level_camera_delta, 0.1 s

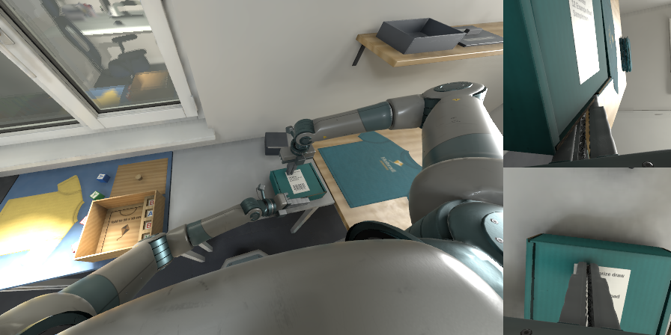R 178 664 419, -1 100 2, 98 0 21, 4. L 234 691 284, 92 31 25, 30 -95 7, 6. Base. Head -15 56. Camera 746, 0 83 56, 100 0 0

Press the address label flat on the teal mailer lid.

R505504473500500500503 L500500500500500500502 B500500500
